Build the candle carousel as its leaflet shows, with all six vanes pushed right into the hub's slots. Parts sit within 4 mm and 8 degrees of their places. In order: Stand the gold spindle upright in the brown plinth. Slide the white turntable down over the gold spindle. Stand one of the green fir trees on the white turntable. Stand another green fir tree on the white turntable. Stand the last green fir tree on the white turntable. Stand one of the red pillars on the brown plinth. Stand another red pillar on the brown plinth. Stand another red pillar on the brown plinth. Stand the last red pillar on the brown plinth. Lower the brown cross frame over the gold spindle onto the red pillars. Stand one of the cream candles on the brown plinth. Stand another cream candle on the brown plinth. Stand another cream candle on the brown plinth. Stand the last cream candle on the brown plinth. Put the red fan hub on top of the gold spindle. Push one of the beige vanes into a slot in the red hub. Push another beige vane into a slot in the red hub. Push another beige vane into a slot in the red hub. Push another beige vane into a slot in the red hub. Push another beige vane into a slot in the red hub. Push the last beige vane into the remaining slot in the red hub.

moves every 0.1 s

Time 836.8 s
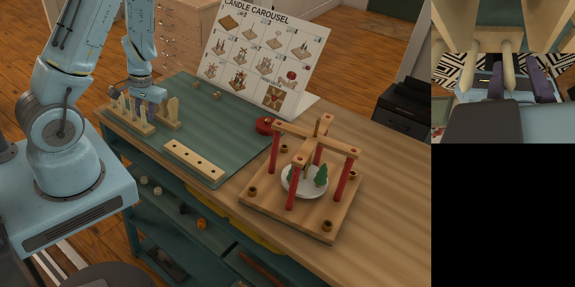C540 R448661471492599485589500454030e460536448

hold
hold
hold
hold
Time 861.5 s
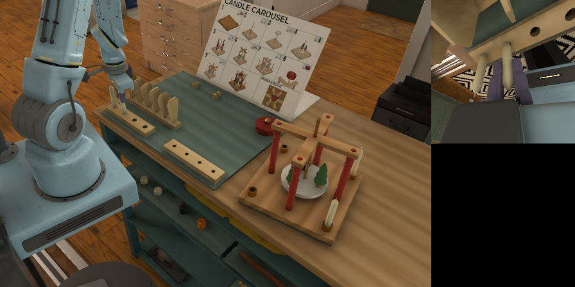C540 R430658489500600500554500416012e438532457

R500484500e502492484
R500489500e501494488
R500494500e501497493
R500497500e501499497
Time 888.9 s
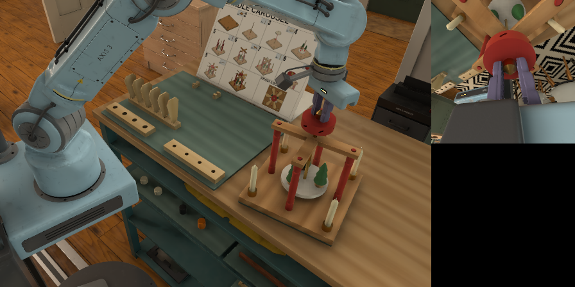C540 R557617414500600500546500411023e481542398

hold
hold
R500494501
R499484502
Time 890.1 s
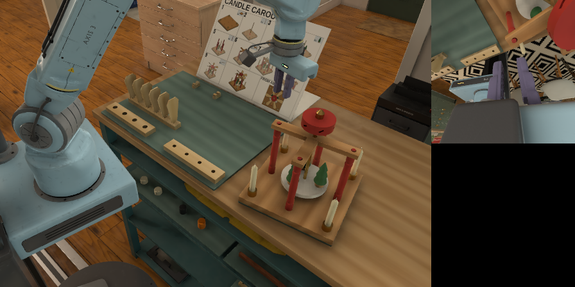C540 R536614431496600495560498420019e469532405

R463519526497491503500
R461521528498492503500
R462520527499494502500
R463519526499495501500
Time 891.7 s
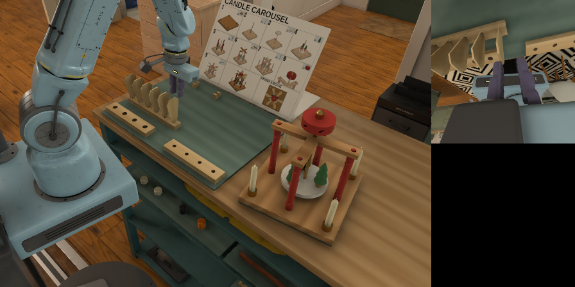C540 R473645477492599489573498432019e461531434

R492507505
R497503502500499500500
R499501500
hold
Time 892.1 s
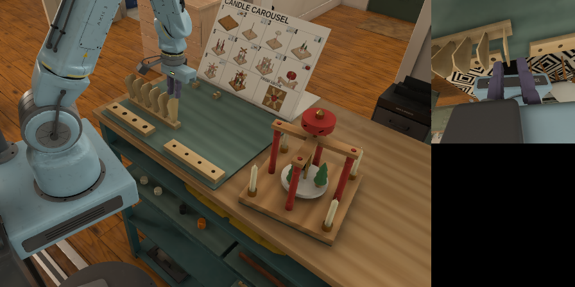C540 R470647478493599489574498433019e461532436

hold
hold
R499508499
R499516498
R499522498
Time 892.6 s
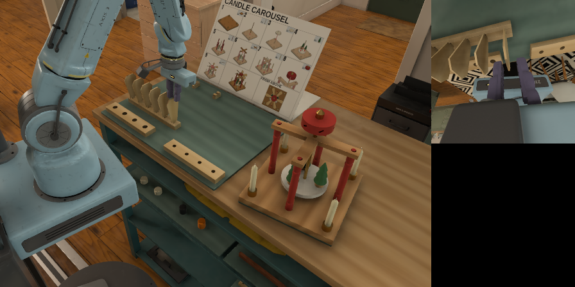C540 R470651478492599489574498433019e463533438

R499522497
R500518496
R501512496500501500500
R501505498
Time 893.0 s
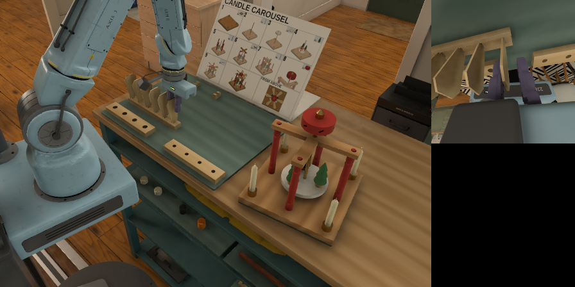C540 R470659476492599489573498432019e467537442

hold
R500500500
R500500500500500500481
hold
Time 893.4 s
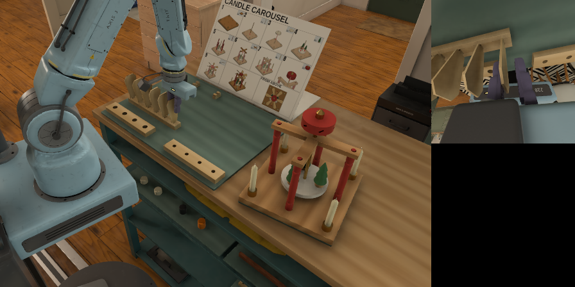C540 R470659476492599489573498432011e467537442

hold
hold
R500496500
R500488500
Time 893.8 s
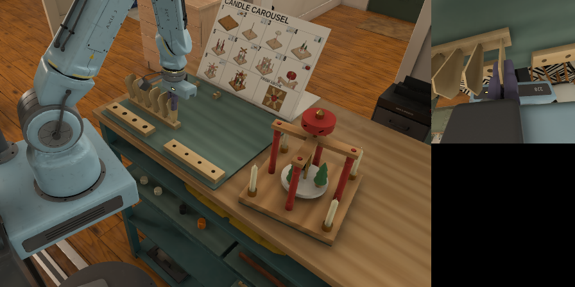C540 R470657476492599488573498432002e466537442

R500483501
R500483500
R500489500
R499495500
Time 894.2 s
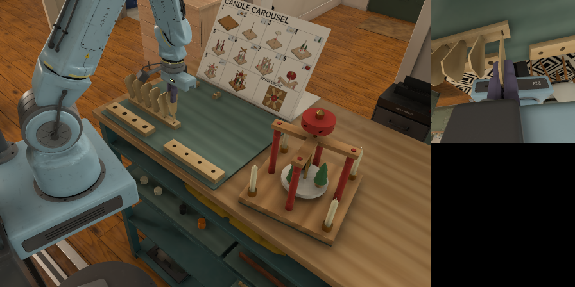C540 R470651476492599489573498432002e463533438

R500499500
hold
hold
R506497496502502499500
R513493491505504498500
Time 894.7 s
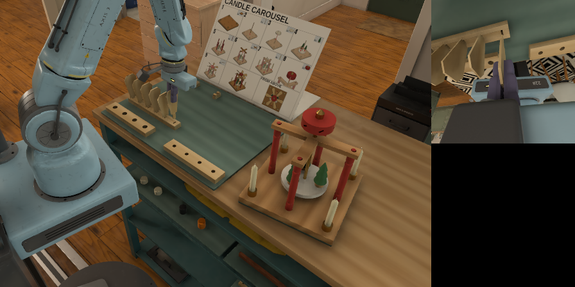C540 R471651476492599489573498432002e463533437

R523489485509506497500
R531487480512508495500
R534485475513508495500
R532485472513508495500
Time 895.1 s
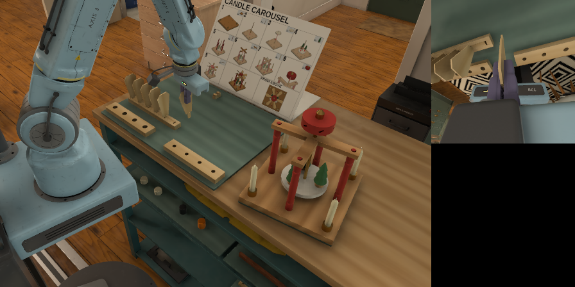C540 R483645467499600506565506424002e460528423

R528487472512508495500
R523488473510507495500
R521489475509507496500
R519489475510507496500
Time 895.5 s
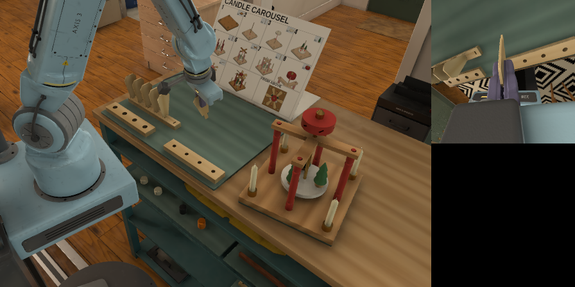C540 R493640457506598520558513420002e457525407

R517490476510506496500
R516490476509506496500
R515491476509506497500
R513491476510506497500
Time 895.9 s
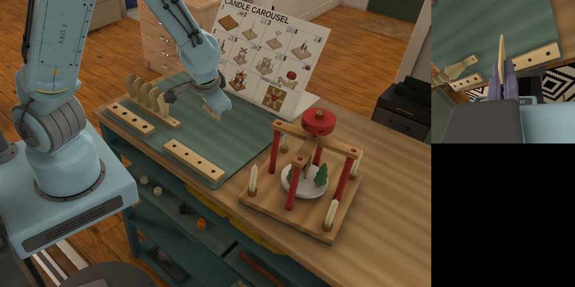C540 R501635445515593534550523417002e454526392

R512491477510506496500
R513491475511507496500
R515491473512508496500
R515491471513509495500
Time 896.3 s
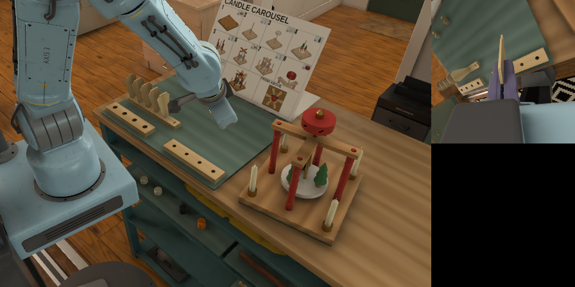C540 R507631433525585547543534416002e451530372

R515490471514510494500
R514490471514510494500
R513491473514509494500
R512492476514509494500
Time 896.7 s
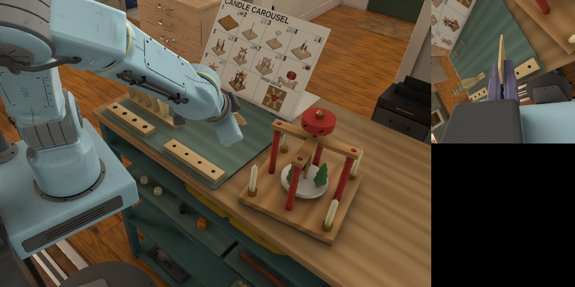C540 R513627421540571558535547419002e444541348

R512493477514510495500
R512494477515510495500
R512494479514509494500
R511495480514509494500
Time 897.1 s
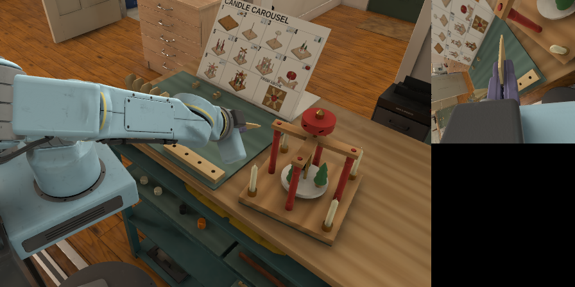C540 R519624410554553565528561426002e437557330

R511495482514510494500
R511496483514510494500
R511496485514509495500
R511497486515510495500
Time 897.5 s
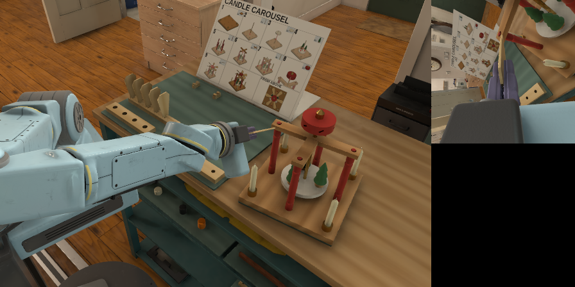C540 R523621403568533565524574437002e433577316

R511498488514510494500
R512498490514509494500
R513498491513509495500
R513499495511507496500
